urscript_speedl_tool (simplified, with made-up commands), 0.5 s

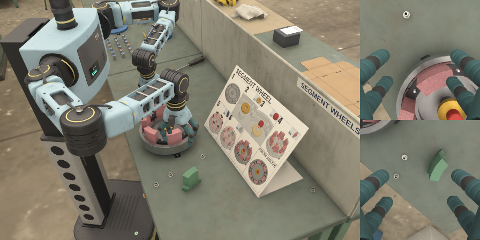R -52 715 742, 0 100 0, 93 0 -37, 69, tips 19 -42 131, 19 43 131, -19 42 131, -19 -43 131. L -164 766 1064, 3 95 31, 99 1 -13, 68, tips 19 42 131, 19 -42 131, -19 -42 131, -19 42 131. Base. Camera 919, -5 65 76, 100 7 0

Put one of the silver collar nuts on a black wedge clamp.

right: speedl(in_tool([0.001, 0.000, 0.000, 0.00, 0.00, 0.00]), a=5)
right: rq_move(98)
right: set_thumb([0.000, 0.000, 0.000])
right: set_index([0.000, 0.000, 0.000])
right: set_middle([0.000, 0.000, 0.000])
right: set_ring([0.000, 0.000, 0.000])
left: speedl(in_tool([0.080, -0.033, 0.115, 0.51, 0.13, -1.33]), a=5)
left: rq_move(101)
left: set_thumb([0.000, 0.000, 0.000])
left: set_index([0.000, 0.000, 0.000])
left: set_middle([0.000, 0.000, 0.000])
left: set_ring([0.000, 0.000, 0.000])
set_base([0.000, 0.000, 0.000])
